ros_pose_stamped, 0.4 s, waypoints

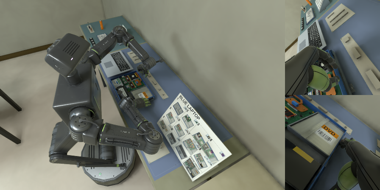R 329 52 818, -4 16 -99, 91 41 3, 96, tips 15 -34 109, 17 129 108, 3 127 111, -13 128 107, -30 123 86. L 432 299 892, -1 0 -100, 27 -96 0, 16, tips 15 -31 124, 23 -62 125, 6 -63 125, -10 -40 66, -21 -39 59. Base. Camera 253 -591 1737, 11 63 -77, 98 -20 -2
right_pose: {position: {x: 0.3293, y: 0.0519, z: 0.8183}, orientation: {x: -0.539, y: -0.838, z: -0.057, w: 0.059}}
right_gripper: {position: 0.0960}
right_thumb: {thumb_x: 0.0148, thumb_y: -0.0336, thumb_z: 0.1086}
right_index: {index_x: 0.0165, index_y: 0.1286, index_z: 0.1083}
right_middle: {middle_x: 0.0034, middle_y: 0.1272, middle_z: 0.1113}
right_ring: {ring_x: -0.0126, ring_y: 0.1279, ring_z: 0.1069}
right_little: {little_x: -0.0299, little_y: 0.1228, little_z: 0.0862}
left_pose: {position: {x: 0.4318, y: 0.2986, z: 0.8922}, orientation: {x: 0.991, y: 0.134, z: -0.005, w: 0.002}}
left_gripper: {position: 0.0162}
left_thumb: {thumb_x: 0.0146, thumb_y: -0.0312, thumb_z: 0.1239}
left_index: {index_x: 0.0232, index_y: -0.0622, index_z: 0.1250}
left_middle: {middle_x: 0.0062, middle_y: -0.0626, middle_z: 0.1249}
left_ring: {ring_x: -0.0102, ring_y: -0.0403, ring_z: 0.0660}
left_little: {little_x: -0.0213, little_y: -0.0390, little_z: 0.0594}
base: {forward: 0.0000, left: 0.0000, turn_left: 0.000}

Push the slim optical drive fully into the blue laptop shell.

right_pose: {position: {x: 0.3248, y: 0.0599, z: 0.8184}, orientation: {x: -0.532, y: -0.843, z: -0.057, w: 0.061}}
right_thumb: {thumb_x: 0.0146, thumb_y: -0.0336, thumb_z: 0.1082}
right_index: {index_x: 0.0238, index_y: 0.1246, index_z: 0.1113}
right_middle: {middle_x: 0.0037, middle_y: 0.1272, middle_z: 0.1108}
right_ring: {ring_x: -0.0126, ring_y: 0.1287, ring_z: 0.1069}
right_little: {little_x: -0.0299, little_y: 0.1231, little_z: 0.0863}
left_pose: {position: {x: 0.4317, y: 0.2981, z: 0.8924}, orientation: {x: 0.991, y: 0.134, z: -0.005, w: 0.002}}
left_thumb: {thumb_x: 0.0146, thumb_y: -0.0310, thumb_z: 0.1239}
left_middle: {middle_x: 0.0063, middle_y: -0.0627, middle_z: 0.1249}
left_ring: {ring_x: -0.0103, ring_y: -0.0402, ring_z: 0.0661}
left_little: {little_x: -0.0205, little_y: -0.0391, little_z: 0.0597}
base: {forward: 0.0000, left: -0.0001, turn_left: -0.001}
